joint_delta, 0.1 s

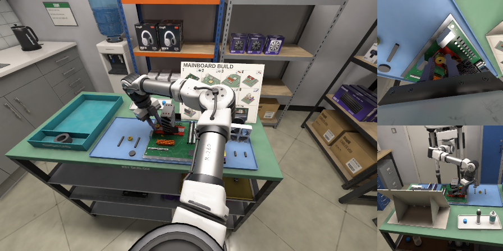R joints 32 105 -100 84 -80 98 10, 794 32 59, -9 -28 -96, 64 -76 16, 28. Torso joints 623. Base. Head -11 43. Camera 252 -16 541, 72 -14 -68, -20 -98 0

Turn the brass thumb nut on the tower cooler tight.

R501490511499489510208500 B500500500
